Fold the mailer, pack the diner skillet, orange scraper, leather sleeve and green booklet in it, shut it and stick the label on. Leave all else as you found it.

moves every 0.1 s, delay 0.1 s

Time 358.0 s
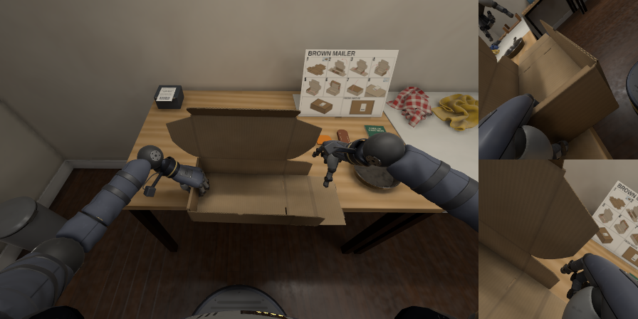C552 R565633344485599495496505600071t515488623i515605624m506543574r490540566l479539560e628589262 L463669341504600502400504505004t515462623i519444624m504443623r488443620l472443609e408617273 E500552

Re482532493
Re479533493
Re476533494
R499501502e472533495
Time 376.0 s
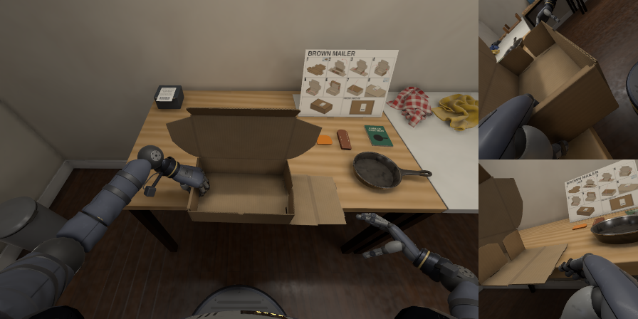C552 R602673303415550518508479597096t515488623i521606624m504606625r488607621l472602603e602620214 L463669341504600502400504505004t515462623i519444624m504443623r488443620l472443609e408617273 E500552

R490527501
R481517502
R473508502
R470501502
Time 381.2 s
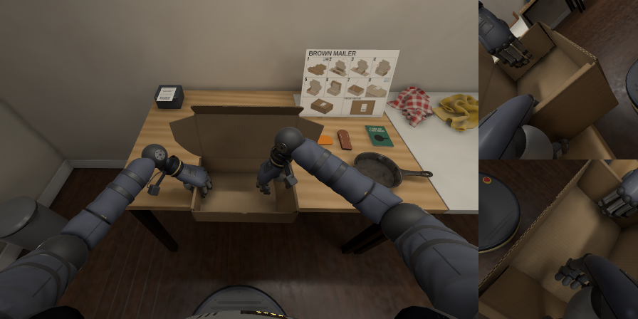C552 R535654337552585502415552501061t515513624i521589626m504589626r487589622l472590609e591609288 L466669341502600502400502506003t517461623i526443625m505443624r488443620l473443609e409617274 E500552

R521499499499500495500t501480498l500504499 Lt502470484i493519491
R523502500499501500500t500501501m500501500
R522502500t500509502
R514501500499501500500t500510501 Li504517492l501501500
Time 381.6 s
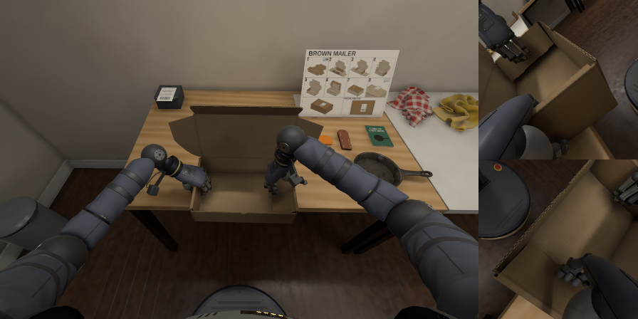C552 R543652337559581501419559501087t515492624i521593625m504595625r487594621l472595607e593606289 L465669341502600501400502506003t515461623i516443624m505443624r487443620l472444609e409617274 E500552

hold
Rm501497500 L499503500500499499500
hold
R501501501500500501500t500505500i500496500m500496500r500496500
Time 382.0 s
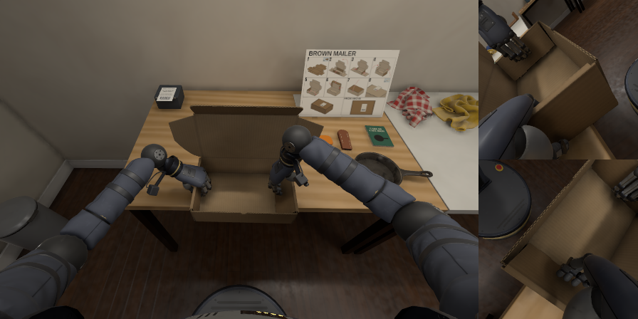C552 R546652337559581500419559501080t515500624i521594625m504595625r487594621l472595607e595606288 L465669341502600502400502506003t516461623i521443624m505443624r487443620l473443609e409617274 E500552

R501506502499501507500t500506500i500494500m500494500r500495500l500498501
R501511503498501514500r500495500
R501513503498502517500i500496500m500495500l500498501
R501514503498502517500t500507500i500497500m500499500r500495500l500493502
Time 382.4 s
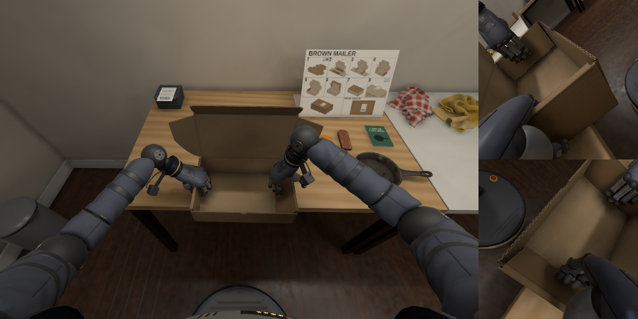C552 R546655338547588498412547501069t516505624i521589625m504590625r487589621l472594608e597607285 L465669341502600502400502506003t516461623i521443624m505443624r487443620l473443609e409617274 E500552

R500512502497501514500t500509500i500497500m500499500r500496500
R499508501497501510500t500509500i500496500m500498500r500496500l500493501
R499506501497501507500t500507500i500495500m500497500r500496500l500496500
R499507501497501507500t500505500i500495500m500496500r500496500l500496500 Lt501470484i499518492m500508496r501503499l500501500
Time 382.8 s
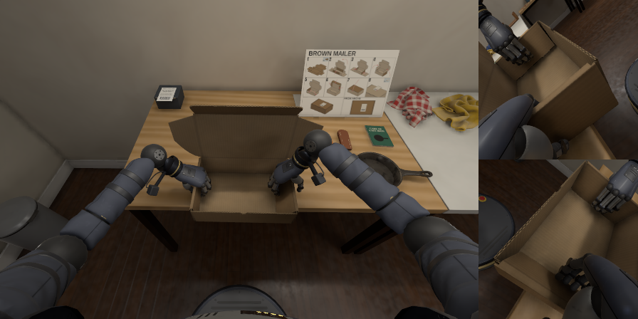C552 R545660338529595494404530502057t516514624i521585625m504588625r487584621l472585610e600609281 L465669341502600502400502506003t516461623i521443624m505443624r487443620l473443609e409617274 E500552

R499507501497501507500t500505500i500495500m500496500r500496500l500496500
R499507501498501506500t500504500i500495500m500496500r500499500l500496500
R500506501498501504500t500504500i500495500m500496500r500499500l500496500
R501507501497501502500t500504499i500495500m500496500l500497500
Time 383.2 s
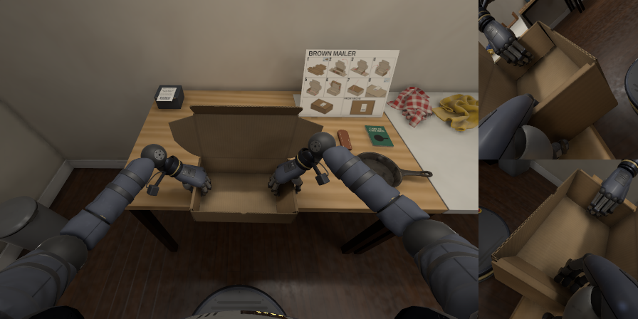C552 R544662338520597490402520502047t516520624i521580625m504583625r487580621l472580609e599610280 L465669341502600502400502506003t516461623i519443624m505443624r488443620l473444609e409617274 E500552

R502507500497500501500t500504499m500496500l500497500
R502507500498500501500t500503500i500496500m500497500r500499500l500497500
R502505501t500503500i500496500m500497500l500497500
R502502501i500496500l500497500
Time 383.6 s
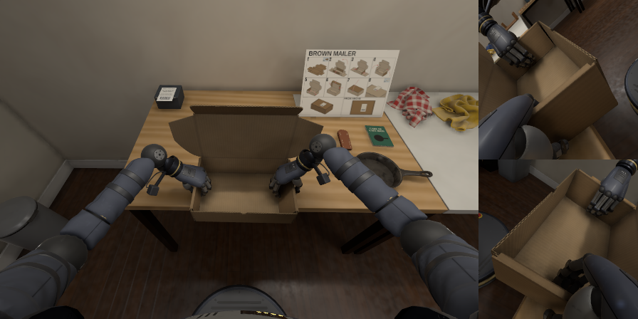C552 R544665338517597486402518502039t516524624i521576625m504579625r487580621l472576609e598611280 L465669341502600502400502506003t516461623i519443624m505443624r488443620l472444609e409617274 E500552

Rt500503500i500496500m500497500r500499500l500497500
R502501500i500496500
R502501500t500502500i500495500m500497500l500498500
Rt499502500m500497500r500499500l500498500 Lt500470485l500502500
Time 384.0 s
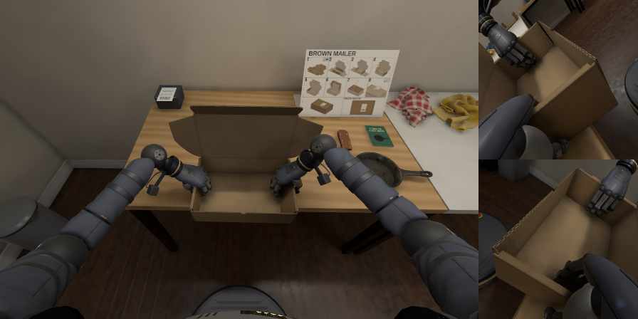C552 R545665338518597486402518502033t516527624i521574625m505576625r487579621l472573609e599611280 L465669341502600502400502506003t516461623i519443624m505443624r488443620l472444609e409617274 E500552

Rt499502499i500495499l500498500
R502500500i500495499m500497499
R503501500500500499500r500499500 Ll500500499
hold
R503500500
R504500500r500499500
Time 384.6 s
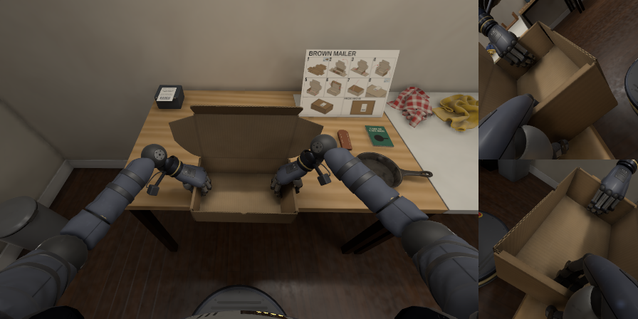C552 R545665338518597486402518502031t515529623i521574625m504576625r487578621l472571610e599611279 L465669341502600502400502506003t516461623i519443624m505443624r488443620l472443609e409617274 E500552

hold
R504501500 L498503500
Rr500499500
R504501501
R505501501
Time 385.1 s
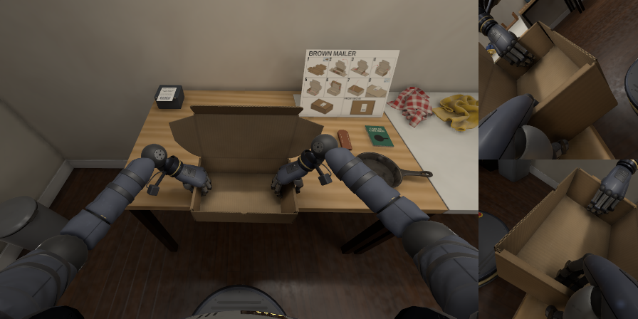C552 R546665338518597486402518502032t515529623i521575625m504577625r487577621l472571610e599611279 L465669341502600502400502506003t516461623i519443624m505443624r488443620l472443609e409617274 E500552

R505501500
R505501500
R505501500
R506501500
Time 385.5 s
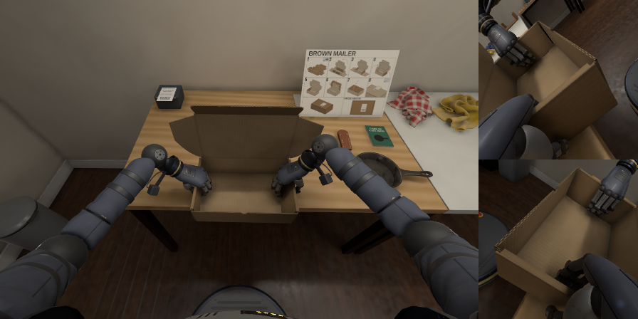C552 R546665338518597486402518502032t515529623i521576626m504577625r487577622l472571610e599611279 L465669341502600502400502506003t516461623i519443624m505443624r488443620l472443609e409617274 E500552

R506501500499500500500
hold
R506501500r500499500 Lt499471485m500509495l501502500
R505501500500501499500
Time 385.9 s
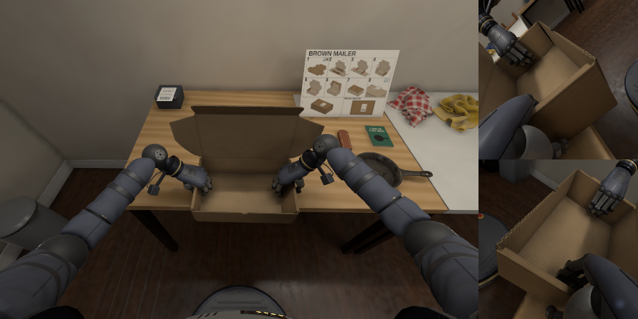C552 R547665338517598486401517501033t515529623i521577626m504578625r487577622l472572610e600610279 L465669341502600501400502506003t515461623i519443625m505442624r488443621l472443609e409617274 E500552

hold
R505501501
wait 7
R505501500
hold
hold
hold
R506500500
hold
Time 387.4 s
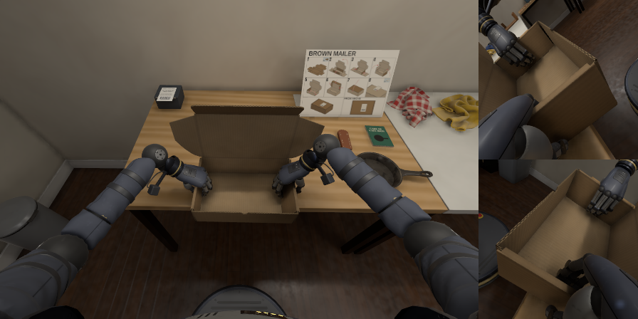C552 R547665338517598486401517501033t515529623i521577626m504578625r487578622l472572610e600610279 L466669341502600501400502506003t515461623i519442625m504442624r488443621l472443609e409617274 E500552

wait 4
R506501501
hold
Rl500499500
hold
hold
Lt498472486l500502500
Rr500499500
hold
Ll500500499
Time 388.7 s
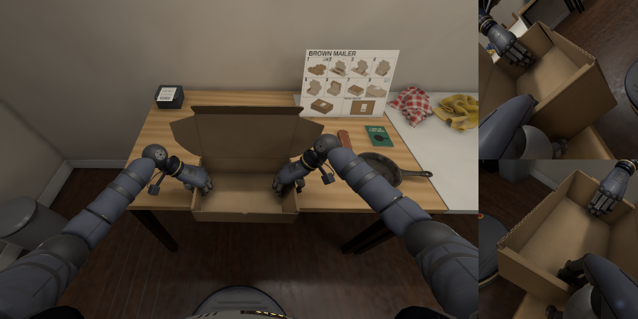C552 R547664338517598486401517501034t515529623i521577626m504578625r487578622l472572610e600610279 L466669341502600501400502506003t515461623i519442625m504442624r488443621l472443609e409617274 E500552

hold
hold
Ll501502500
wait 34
R503501499503500500500l500499500
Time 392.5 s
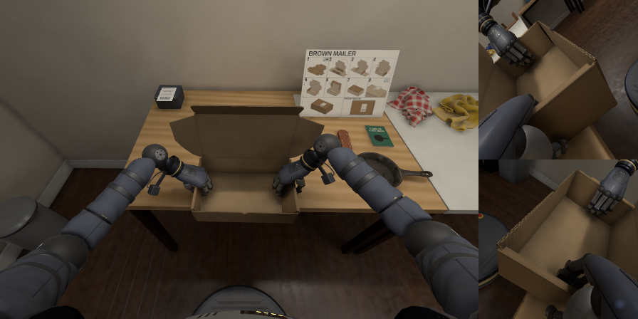C552 R547664338517598486401517501034t515529623i521577626m504578625r487578622l472572610e600610279 L466669341502600501400502506003t515461623i519442625m504442624r488443621l472443609e409617274 E500552

R501502499506500501500t500495501i499495499m500496499r500499500l500502500
R499502499507499501500t500489502i499500500m500499500r500501500l500506500
R497502499507499502500t500486502i500502500m500501500r500502500l500509500
R496502499506499501500i500503500
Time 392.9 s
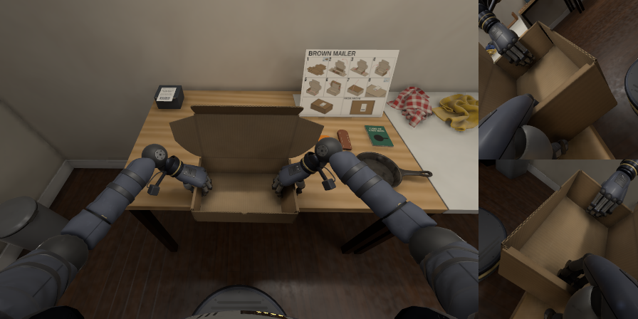C552 R546665338515599494401515502040t515522624i521577625m504578625r487578622l472576610e601611276 L465669341502600501400502506004t515461623i519443625m504443624r488443621l472444609e409617274 E500552

R496501499504499500500m499502500
R497502499502500499500
R498502500501500498500t500506500r500496500l500497500
R499502501500500497500r500495500
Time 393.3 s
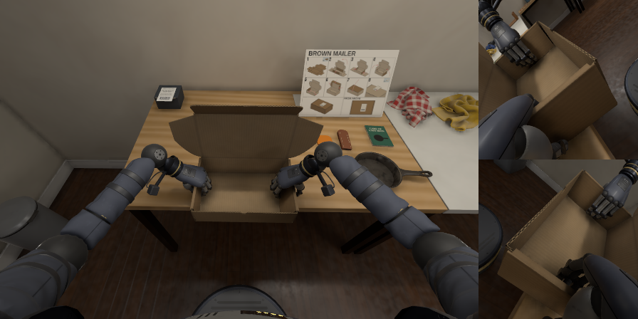C552 R545666338515599500401515502050t515515625i521580625m504580625r487580622l472581610e602612274 L465669341502600501400502506004t515461623i519443625m504443623r488443621l472444609e409617274 E500552

Rr500495500l500497500
R500501500500500499500t500505500r500500499l500497500 Lt497472486i501519492m500509496r500502499l500501499
R501501500t500505500r500501500l500497500
R502501500l500497500
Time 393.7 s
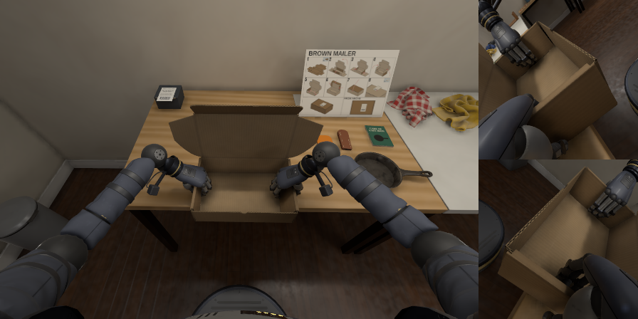C552 R545666338517599500402517502043t515522625i521580625m503580625r487577622l472577610e602612274 L465669341502600501400502506004t515461623i519443625m504443624r488443620l472444609e409617274 E500552

Rt500506499i500495500m501497500r500498500l500500499
R501500501i500496500r500499500l500501500
R502500501500500501500t500506498i500495499m500496499r500499500l500499500
Ri500495500r500499500
